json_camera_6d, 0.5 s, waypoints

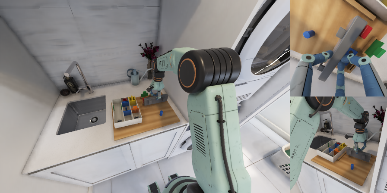R 83 0 732, 0 73 69, -28 -66 70, 16, tips 0 -23 146, 6 11 141, -6 11 141. Base. Head -18 43. Camera 609, 0 -73 -69
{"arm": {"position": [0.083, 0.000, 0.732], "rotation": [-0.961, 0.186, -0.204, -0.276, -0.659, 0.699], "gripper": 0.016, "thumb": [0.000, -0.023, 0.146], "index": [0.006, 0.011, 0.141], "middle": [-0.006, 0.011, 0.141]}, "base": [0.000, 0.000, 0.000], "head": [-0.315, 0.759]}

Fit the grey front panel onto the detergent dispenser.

{"arm": {"position": [0.073, -0.047, 0.673], "rotation": [-0.902, 0.294, -0.317, -0.432, -0.620, 0.655], "gripper": 0.002, "thumb": [0.000, 0.001, 0.134], "index": [-0.008, -0.004, 0.129], "middle": [0.007, -0.004, 0.130]}, "base": [0.000, 0.000, 0.000], "head": [-0.314, 0.759]}
